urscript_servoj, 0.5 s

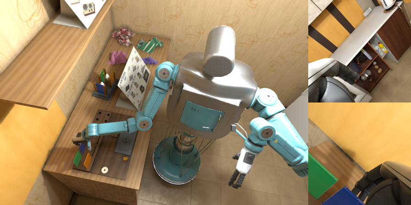R joints 36 5 64 71 -43 -57 25, 387 -629 106, 0 0 -100, 15 -99 0, 20, tips 15 29 124, 24 64 125, 6 65 125. L joints 79 43 -50 137 66 -115 76, 376 171 473, 0 0 -100, -100 0 0, 96, tips 15 12 123, 21 -106 124, 4 -106 125. Torso joints 464. Base. Camera 722 -114 1271, -56 -14 -82, -33 94 7
servoj([0.6230, 0.0849, 1.1144, 1.2320, -0.7437, -0.9902, 0.4401]) # right
rq_move(202) # right
set_thumb([0.015, 0.029, 0.124]) # right
set_index([0.024, 0.064, 0.125]) # right
set_middle([0.006, 0.065, 0.125]) # right
servoj([1.3842, 0.7498, -0.8698, 2.3960, 1.1569, -2.0078, 1.3323]) # left
rq_move(0) # left
set_thumb([0.015, 0.012, 0.123]) # left
set_index([0.021, -0.106, 0.124]) # left
set_middle([0.004, -0.106, 0.125]) # left
set_torso([0.464])
set_base([0.000, 0.000, 0.0000])

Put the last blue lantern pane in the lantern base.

servoj([0.6238, 0.0882, 1.1145, 1.2229, -0.7454, -0.9843, 0.4464]) # right
rq_move(225) # right
set_thumb([0.015, 0.033, 0.124]) # right
set_index([0.024, 0.059, 0.125]) # right
set_middle([0.006, 0.060, 0.125]) # right
set_base([0.000, 0.000, -0.0002])
